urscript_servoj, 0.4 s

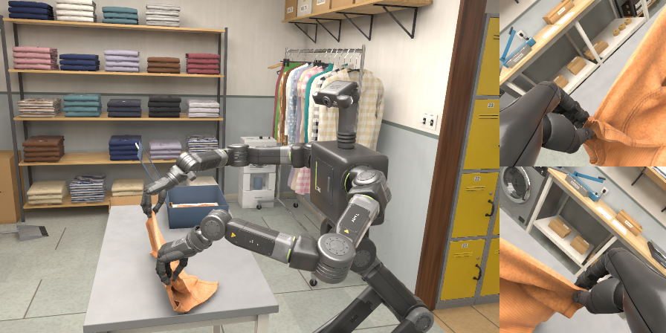R joints 86 33 -81 77 56 -49 40, 681 -125 156, 22 12 -97, 94 24 24, 0, tips 16 41 125, 22 53 127, 8 51 126, -12 47 122, -28 49 109. L joints 67 46 -56 83 64 -56 15, 633 247 113, 11 -13 -98, -94 29 -15, 0, tips 14 -37 124, 22 -51 126, 4 -52 127, -12 -47 122, -27 -49 110. Torso joints 276. Base. Camera 683 1308 713, -23 -94 -26, -97 23 4
servoj([1.4998, 0.5711, -1.4133, 1.3496, 0.9728, -0.8496, 0.6987]) # right
rq_move(255) # right
set_thumb([0.016, 0.041, 0.125]) # right
set_index([0.022, 0.053, 0.127]) # right
set_middle([0.008, 0.051, 0.126]) # right
set_ring([-0.012, 0.047, 0.122]) # right
set_little([-0.028, 0.049, 0.109]) # right
servoj([1.1660, 0.8001, -0.9811, 1.4410, 1.1254, -0.9700, 0.2556]) # left
rq_move(255) # left
set_thumb([0.014, -0.037, 0.124]) # left
set_index([0.022, -0.051, 0.126]) # left
set_middle([0.004, -0.052, 0.127]) # left
set_ring([-0.012, -0.047, 0.122]) # left
set_little([-0.027, -0.049, 0.110]) # left
set_torso([0.276])
set_base([0.000, 0.000, 0.0000])

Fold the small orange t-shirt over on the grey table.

servoj([1.4428, 0.4906, -1.4217, 1.1682, 0.9428, -0.7198, 0.6384]) # right
set_thumb([0.022, 0.086, 0.096]) # right
set_index([0.018, 0.024, 0.111]) # right
set_middle([0.005, 0.038, 0.118]) # right
servoj([1.1779, 0.7189, -1.0255, 1.2779, 1.1196, -0.8968, 0.1750]) # left
set_thumb([0.021, -0.081, 0.098]) # left
set_index([0.018, -0.025, 0.112]) # left
set_middle([0.005, -0.035, 0.117]) # left
set_ring([-0.012, -0.048, 0.122]) # left
set_base([0.000, 0.000, 0.0002])
